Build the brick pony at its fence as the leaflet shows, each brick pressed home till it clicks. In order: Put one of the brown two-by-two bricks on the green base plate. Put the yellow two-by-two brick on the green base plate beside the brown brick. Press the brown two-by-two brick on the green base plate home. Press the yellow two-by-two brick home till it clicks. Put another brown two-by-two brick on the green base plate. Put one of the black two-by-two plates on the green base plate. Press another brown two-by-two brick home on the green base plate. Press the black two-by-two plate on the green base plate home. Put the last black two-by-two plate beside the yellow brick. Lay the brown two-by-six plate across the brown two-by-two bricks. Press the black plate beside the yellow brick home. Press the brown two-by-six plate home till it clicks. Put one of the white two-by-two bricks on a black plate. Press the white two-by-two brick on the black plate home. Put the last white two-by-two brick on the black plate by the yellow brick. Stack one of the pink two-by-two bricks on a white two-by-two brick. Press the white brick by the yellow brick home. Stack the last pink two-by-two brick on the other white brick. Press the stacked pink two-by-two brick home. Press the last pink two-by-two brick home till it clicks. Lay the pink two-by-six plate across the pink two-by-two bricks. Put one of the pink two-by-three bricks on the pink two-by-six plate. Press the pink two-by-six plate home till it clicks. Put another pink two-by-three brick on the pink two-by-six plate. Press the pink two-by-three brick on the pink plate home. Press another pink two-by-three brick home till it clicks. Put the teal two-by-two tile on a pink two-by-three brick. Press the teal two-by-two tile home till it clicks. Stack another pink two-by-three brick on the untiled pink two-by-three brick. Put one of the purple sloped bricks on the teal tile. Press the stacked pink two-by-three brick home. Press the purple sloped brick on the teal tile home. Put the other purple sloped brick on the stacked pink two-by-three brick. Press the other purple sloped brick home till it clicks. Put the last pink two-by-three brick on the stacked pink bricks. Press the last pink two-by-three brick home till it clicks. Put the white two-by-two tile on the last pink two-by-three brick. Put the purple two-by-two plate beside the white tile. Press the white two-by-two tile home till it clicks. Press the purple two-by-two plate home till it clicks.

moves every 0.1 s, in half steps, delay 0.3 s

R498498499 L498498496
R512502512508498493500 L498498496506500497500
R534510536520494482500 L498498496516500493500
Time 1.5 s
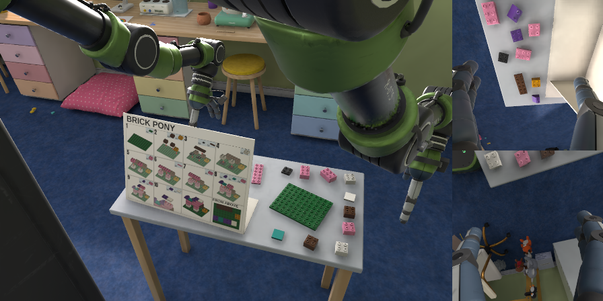C539 R602659396500600500545500589126t500425646i512574647m488574647e552576353 L471660476500600500454500411126t500575645i512426647m488426647e442569421

R530508548523498481500 L495498493523500488500
R505500547518504489500 L495498493527500486500
R469490545513514498500 L495496493531500483500
R444484548512522503500 L496492495532500484500
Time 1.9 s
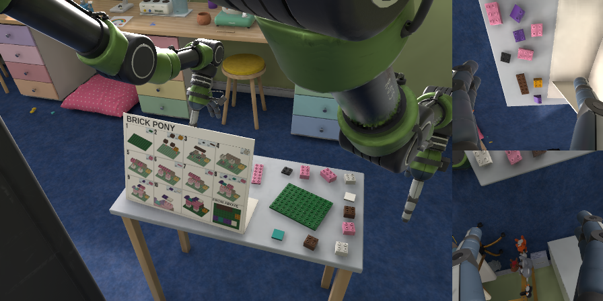C539 R605661400505600506544492590126t500425646i512574647m488574647e553575353 L471660476502600505455505411126t500575645i512426647m488426647e441572417

R429484554519528504500 L492476493534510485500
R423482557525532501500 L490454489538522487500
R420480558529534503500 L486440485538536494500
R417478558525536508500 L484436484533548503500
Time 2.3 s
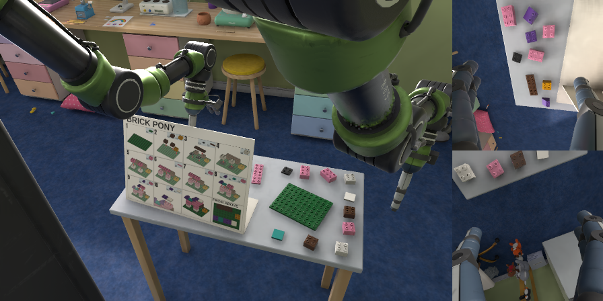C539 R601660409508599514551484585126t500425646i512574647m488574647e551576354 L471659475511597522456525414126t500575645i512426647m488426647e434584404

R416478560519536516500 L482442483527556513500
R419480564512536523500 L483450485520558521500
R419482564504534528500 L485458486515558525500
R421480565498530531500 L483460485512558530500
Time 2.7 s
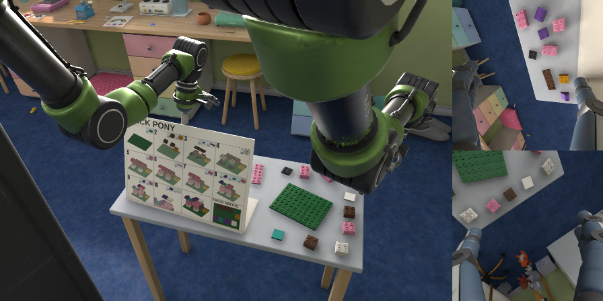C539 R588656419510596526567474569126t500425646i512574647m488574647e542583350 L469650474520590538440542432126t500575645i512426647m488426647e427592390

R418478565495526532500 L483460485509558533500
R417476567496524530500 L481460482505556535500
R416478564500526528500 L479458481500556535500
R418478561506528522500 L476458477498554536500
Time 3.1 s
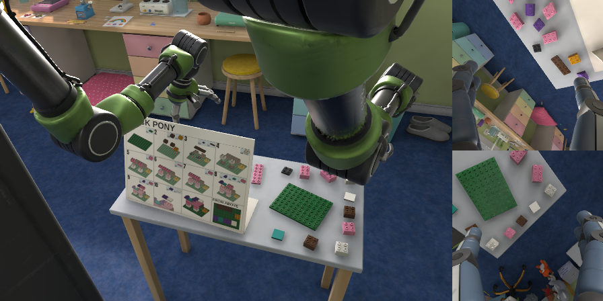C539 R574654430500596527583485554126t500425646i512574647m488574647e540582353 L466642472520590539415536461126t500575645i512426647m488426647e425594383

R426480556510528515500 L473456470493554535500
R433484547510526511500 L468454460491552534500
R453488533509520508500 L460452446490550529500
R473492519 L452454432491546523500
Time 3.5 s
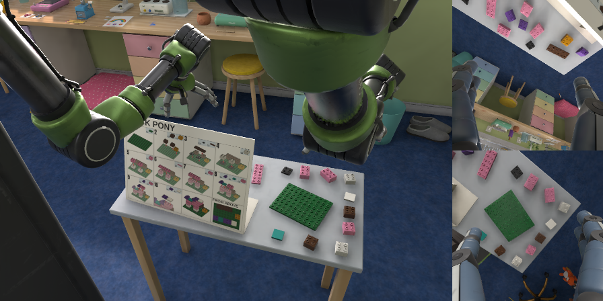C539 R560650441490596527591497541126t500425646i512574647m488574647e539578360 L463635469514593534402517492126t500575645i512426647m488426647e425595380

L444460417491540516500
L441466403494534510500
L438474392496526507500
L436480384498518503500
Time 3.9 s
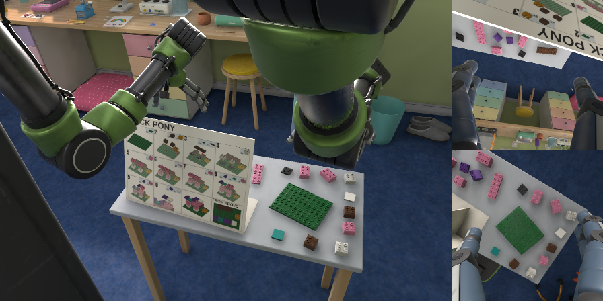C539 R553648447490594532595500531126t500425646i512574647m488574647e536580359 L456628459507596525402502520126t500575645i512426647m488426647e422596375

L436492384496512502500
L440506389495506501500
L451526409490500501500
L466546436489496503500
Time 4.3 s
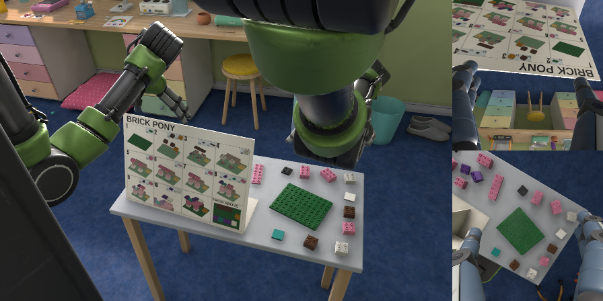C539 R553648447489594533595500531126t500425646i512574647m488574647e536580359 L445624441507597522406499534126t500575645i512426647m488426647e411598359

L480546463
L491530483495498501500
hold
hold
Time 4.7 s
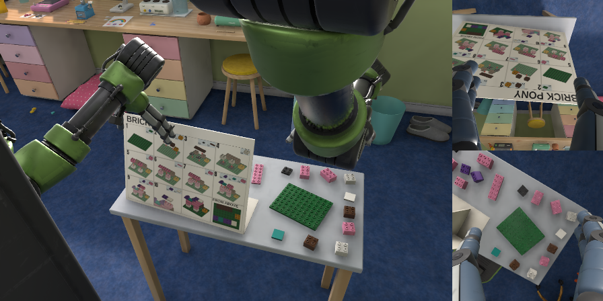C539 R553648447490594533595500531126t500425646i512574647m488574647e536580359 L438628427506598518406499535126t500575645i512426647m488426647e400596346

R498498496
hold
hold
hold
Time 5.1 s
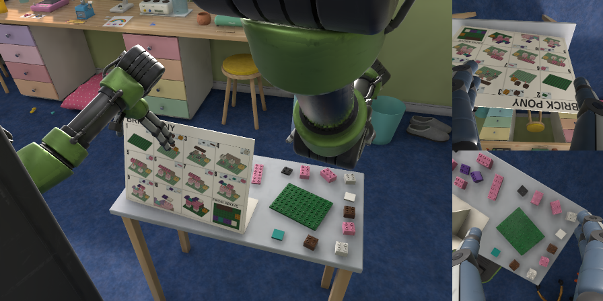C539 R553648447490594533595500531126t500425646i512574647m488574647e536580359 L437631426506599516406500534126t500575645i512426647m488426647e399596344

R499498497 L499498497
R499496497
hold
hold
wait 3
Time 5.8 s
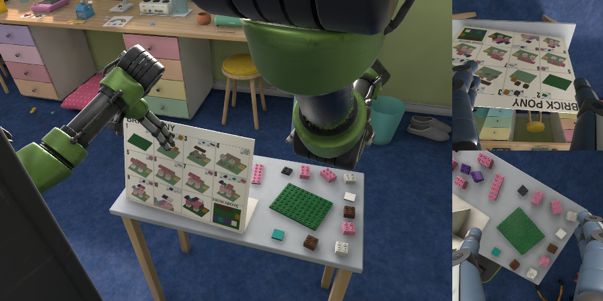C539 R553648447490594533595500531126t500425646i512574647m488574647e536580359 L437631426506599516406500534126t500575645i512426647m488426647e399596344

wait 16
R499498490498502499500t500505500i500495500m500495500
R500498479498504499500t500512500i500488500m500488500
R500498468498508499500t500511500i500489500m500489500
R501496459498510499500t500511499i500490499m500490499
R502496448497512498500t500511500i500489500m500489500
R502494441497516498500t500511500i500489500m500489500
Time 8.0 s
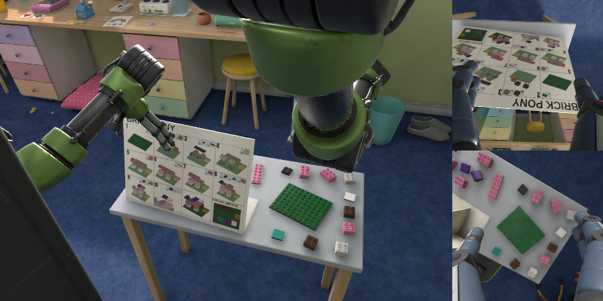C539 R553648446490594532595500530120t500431646i512568647m488568647e535581358 L437631426506599516406500534126t500575645i512426647m488426647e399596344

R502494437497518498500t500512500i500488500m500488500
R502494434495518497500t500511498i500489498m500489498
R503496432495518497500t500511493i500489493m500489493
R504496430495518497500t500512487i500488487m500488487
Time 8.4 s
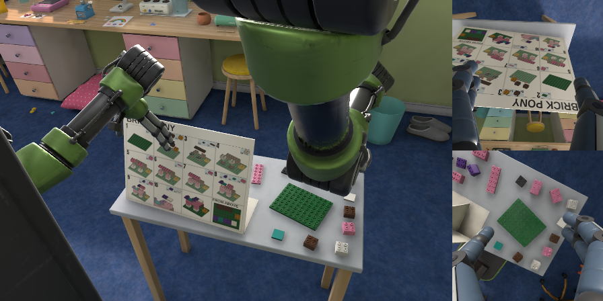C539 R553648438493595532597499523091t500445646i512554647m488554647e532586350 L437631426506599516406500534126t500575645i512426647m488426647e399596344

R504496430495518497500t500512486i500488486m500488486
R504494433495518497500t500504498i500499500m500499500
R504494433495518497500t500504499i500498500m500498500
R503496432497518498500t500500499i500501500m500501500
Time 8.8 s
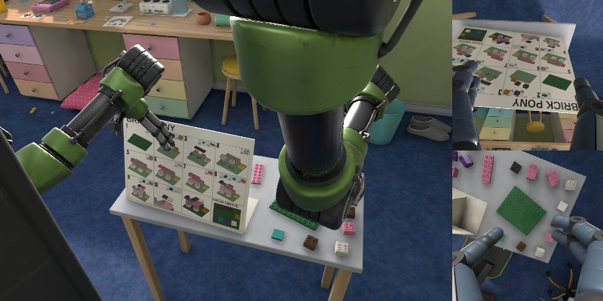C539 R554647427498596530599498513060t500460639i512538640m488538640e528591339 L437631426506599516406500534126t500575645i512426647m488426647e399596344

R504496430497518498500t500502497i500497496m500497496
R504496430494518499500t500504497i500497497m500497497
R503494432494518499500t500506498i500496498m500496498
R504494433494518499500t500500498i500499497m500499497
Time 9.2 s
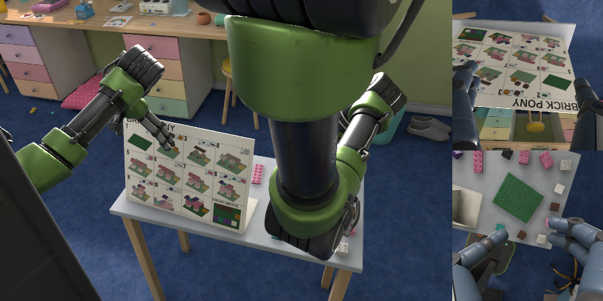C539 R555646416503596527600497502049t500467633i512533635m488533635e523595329 L437631426506599516406500534126t500575645i512426647m488426647e399596344

R504494433494518499500t500499499i500499498m500499498
R503496432494518499500
R503496432494518499500
R503496435495518497500
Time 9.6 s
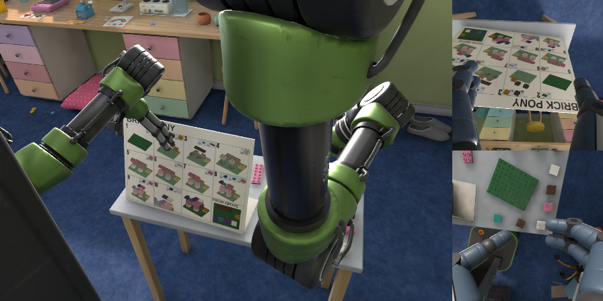C539 R556645405506597524600496492041t500471630i512530632m488530632e518597321 L437631426506599516406500534126t500575645i512426647m488426647e399596344

R504494438497516498500
R504496442496516500500
R502496448496514500500
R503496455496512500500
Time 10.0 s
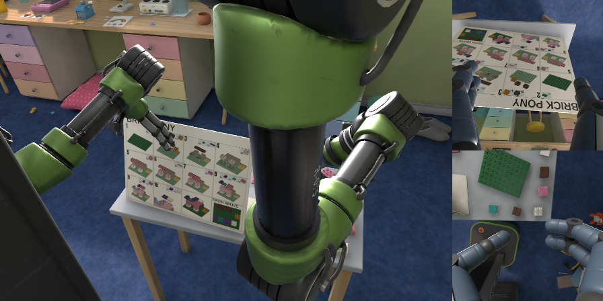C539 R557645393509598520598495481043t500469630i512530631m488530631e513598314 L437631426506599516406500534126t500575645i512426647m488426647e399596344

R502496462496510500500
R500498468498508499500
R500498477498506499500
hold
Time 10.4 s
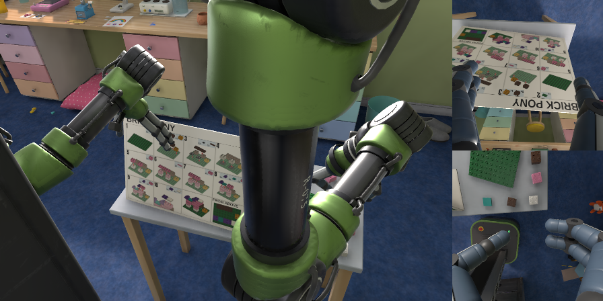C539 R557644384511598517596494473043t500469630i512530631m488530631e509598309 L437631426506599516406500534126t500575645i512426647m488426647e399596344

hold
hold
hold
R498502499 L499502497
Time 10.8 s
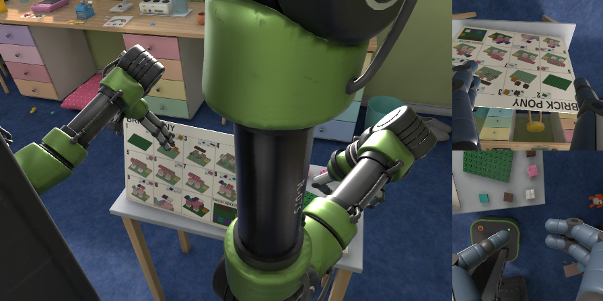C539 R558644380512598515595493469043t500469630i512530631m488530631e507598307 L437631426506599516406500534126t500575645i512426647m488426647e399596344

R498510499e500510500 L499510497e500510500
R498522499e500524500 L499522497e500524500
R499536497e500540500 L498536499e502540501
R499548497e500550500 L498548499e500550500
R498560499e500554500 L498560499e500554500
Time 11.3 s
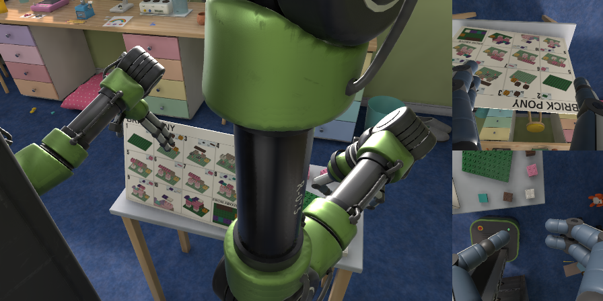C539 R558645380512598515595493469043t500469630i512530631m488530631e507598307 L437632426506599516406500534126t500575645i512426647m488426647e399596344

R498564499e500554500 L498566499e498554499
R498562499e500554500 L499562497e498554499
R499556497e500554500 L499556497e500554500
R499554497e500554500 L499552497e500554500
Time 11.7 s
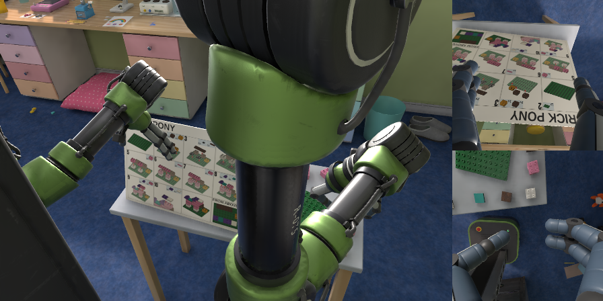C539 R558654380512598515595493469043t500469630i512530631m488530631e506605306 L437641426505599516406500534126t500575645i512426647m488426647e399603344

R499552497e500554500 L498552499e500554500
R498554499e500554500 L498554499e500554500
R498550499e500554500 L498552499e502554501
R498550499e502554501 L499552497e502554501
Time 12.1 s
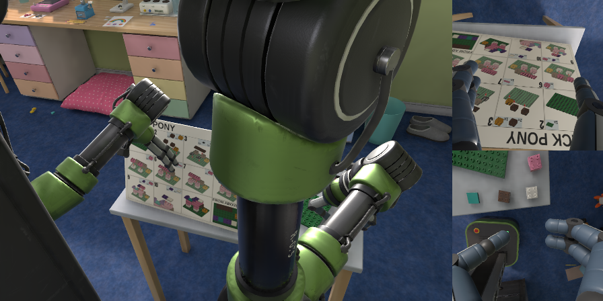C539 R558664380512598515595493469043t500469630i512530631m488530631e506615306 L437650425505599516406500534126t500575645i512426647m488426647e399612344

R498550499e502554501 L499550497e502554501
R498554499e500554500 L499554497e500554500
R501552498e502554501 L498552499e502554501
R501554498e500554500 L498554499e502554501
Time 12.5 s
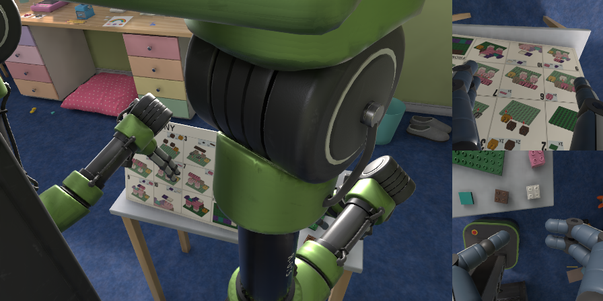C539 R558673380512598515595493469043t500469630i512530631m488530631e506624306 L437660426506599516406500534126t500575645i512426647m488426647e399621344

R499552497e500554500 L498552499e502554501
R498554499e500554500 L498554499e502554501
R498548499e500554500 L499548497e502554501
R498538499e502554501 L499540497e502554504
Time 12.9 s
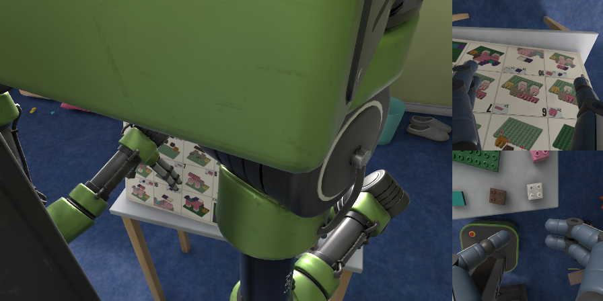C539 R558682380512598515595493469043t500469630i512530631m488530631e506633306 L437669426506599516406500534126t500575645i512426647m488426647e399631344

R498524499e502540501 L499526497e502540504
hold
L498504499
R499502497
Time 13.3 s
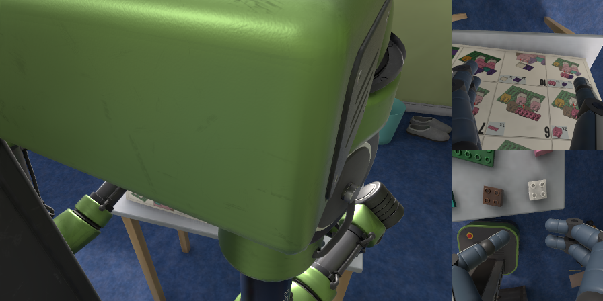C539 R558690380512598515595493469043t500469630i512530631m488530631e506642306 L437677425506599516406500534126t500575645i512426647m488426647e399640344

hold
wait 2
B499500503
B495500516
B490499533
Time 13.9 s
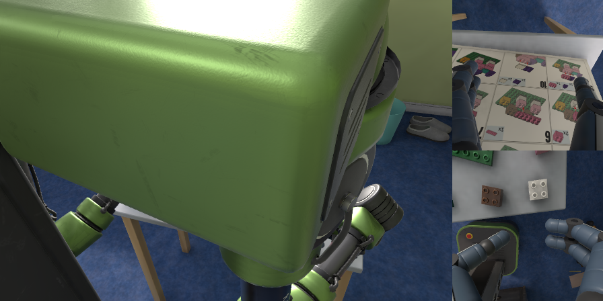C539 R558691380512598515595493469043t500469630i512530631m488530631e506645307 L437678426506599516406500534126t500575645i512426647m488426647e399643344

L498498496 B487498547
B485498551
B486498546
B491499532
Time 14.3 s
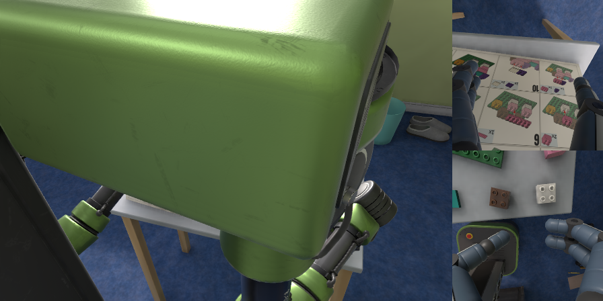C539 R554691384511598515596493474043t500469630i512530631m488530631e506645307 L431678423505599516404500530126t500575645i512426647m488426647e397643339

B496500514
R502502504 B499504500
B500511494
B500519491
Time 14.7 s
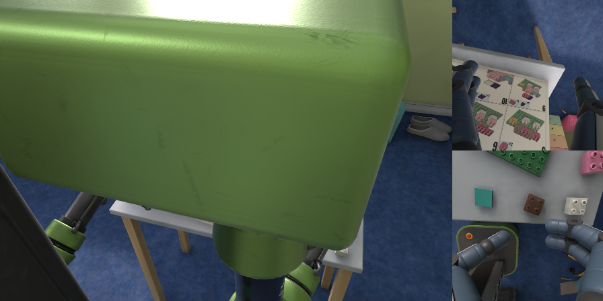C539 R542691390509598517599493487043t500469630i512530631m488530631e505645309 L415677413503598517401500517126t500575645i512426647m488426647e393643327

B499527487
B498534484
B497541481
B497546479
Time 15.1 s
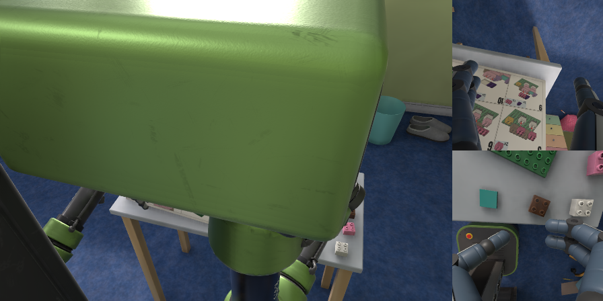C539 R540691391509598517599494486043t500469630i512530631m488530631e501645310 L413677415502599517402499518126t500575645i512426647m488426647e389643328

B497552476
B498557474
B498561471
B497565470
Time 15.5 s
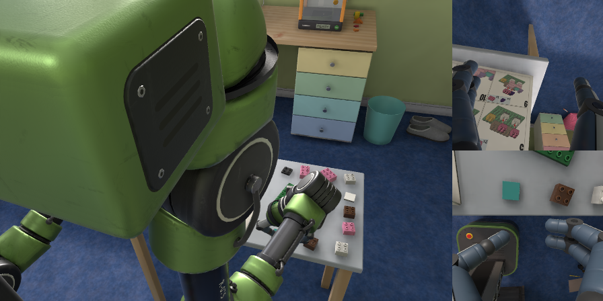C539 R527691390510598516598493481043t500469630i512530631m488530631e484645311 L402677421504599517403500523126t500575645i512426647m488426647e373643336

B497568469
B497570468
B497571467
B497571467
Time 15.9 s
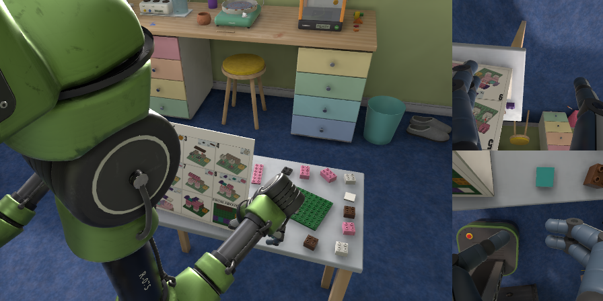C539 R508691390511598515596493472043t500469630i512530631m488530631e459645315 L386678432505599516405500532126t500575645i512426647m488426647e350643349

B498570467
B498569468
B497567469
B497564470
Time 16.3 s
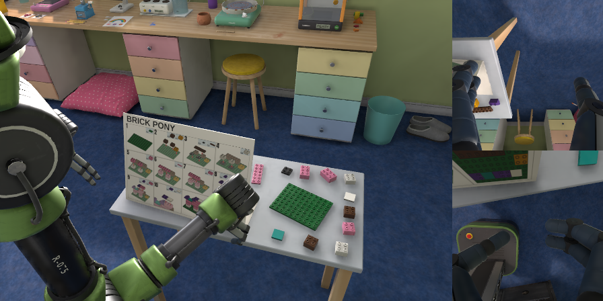C539 R485691392513598514593493463043t500469630i512530631m488530631e429645322 L368678445507599516409500541126t500575645i512426647m488426647e325643367

B497561472
B497556474
B497551476
B498545479
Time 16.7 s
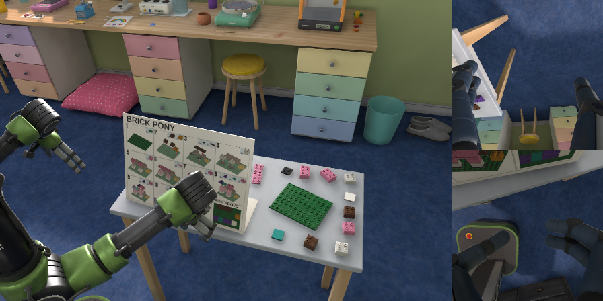C539 R464691396514598513589493454043t500469630i512530631m488530631e402645331 L353678460508599515413500549126t500575645i512426647m488426647e302643386

B498539482
B498532485
B499525488
B499517492
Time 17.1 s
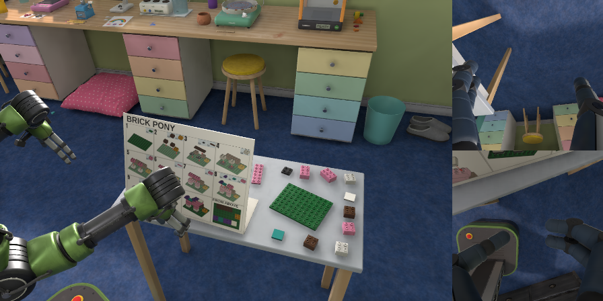C539 R448691400515598512585493448043t500469630i512530631m488530631e382645341 L342678473509599514417500556126t500575645i512426647m488426647e286643402

B499510496
B500504498
B500503497
B500506493
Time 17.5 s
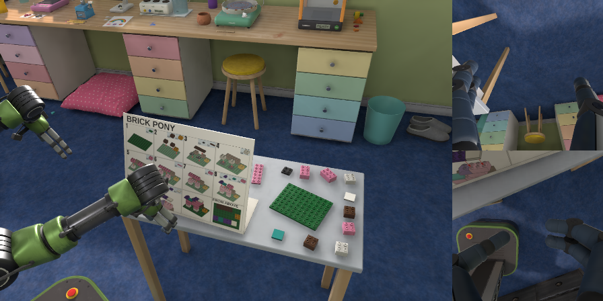C539 R441691403516598511583493445043t500469630i512530631m488530631e372645346 L337678479510599514419500559126t500575645i512426647m488426647e279643411

B500511489
B500515485
B500519481
B501523477
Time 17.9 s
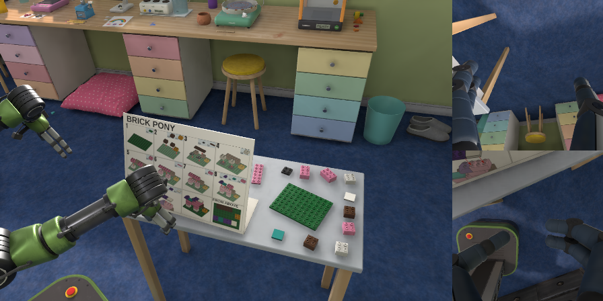C539 R440691402515598511582493444043t500469630i512530631m488530631e370645347 L338677480510599514420499560126t500575645i512426647m488426647e278643413

B501527473
B501530469
B501533466
B501537462
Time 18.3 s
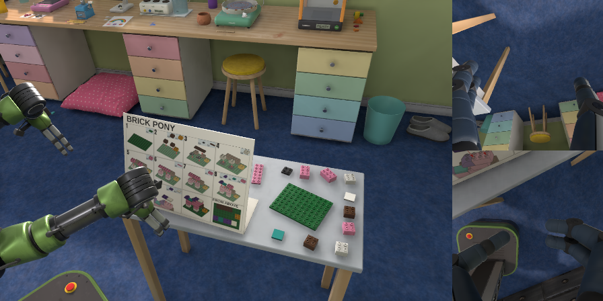C539 R436691401516598510579493439043t500469630i512530631m488530631e363645349 L337678485511599513423500564126t500575645i512426647m488426647e274643421

B501541458
B502544455
B502547452
B502550449
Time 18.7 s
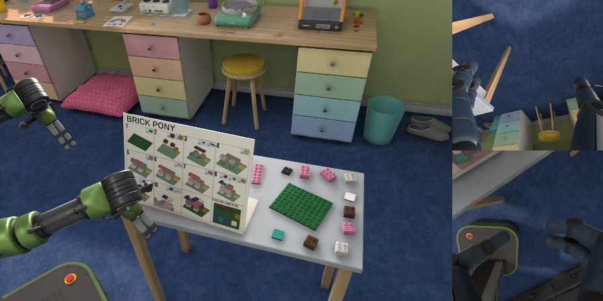C539 R428691400517598509572493431043t500469630i512530631m488530631e350645356 L339678493512599512430500572126t500575645i512426647m488426647e270643436

B503553446
B503556443
B503559440
B504561437
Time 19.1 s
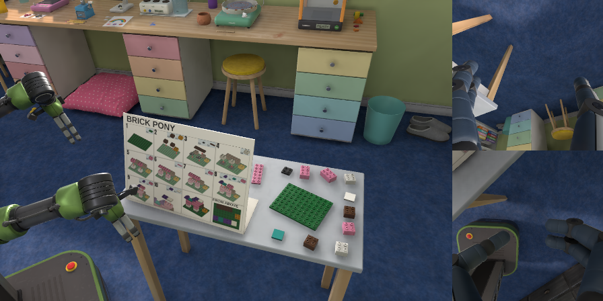C539 R417691399518598506562493421043t500469630i512530631m488530631e334645367 L343678504514599510441500581126t500575645i512426647m488426647e266643458

B504563435
B504565433
B504568431
B504569430
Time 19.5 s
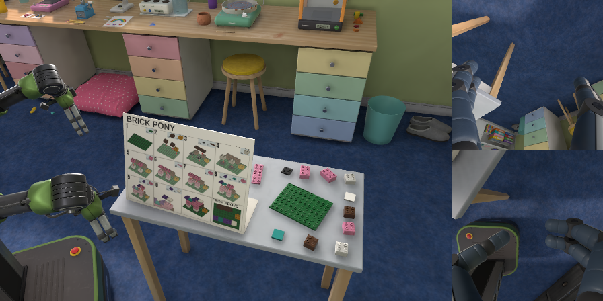C539 R404691400519598503546493412043t500469630i512530631m488530631e316645383 L349677517515599508457500590126t500575645i512426647m488426647e265643485

B505570428
B505572427
B505573426
B505573425
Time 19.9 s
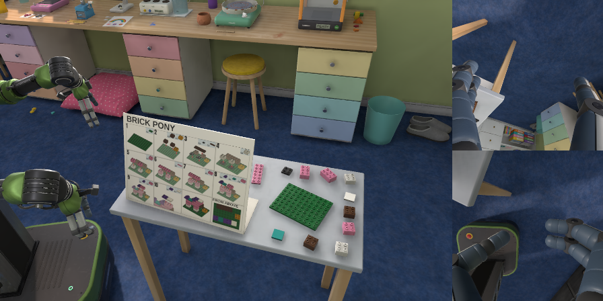C539 R388691404519598499527493404043t500469630i512530631m488530631e299645406 L360677530517599504477500597126t500575645i512426647m488426647e271643517

B505574424
B505575423
B505575423
B506575423
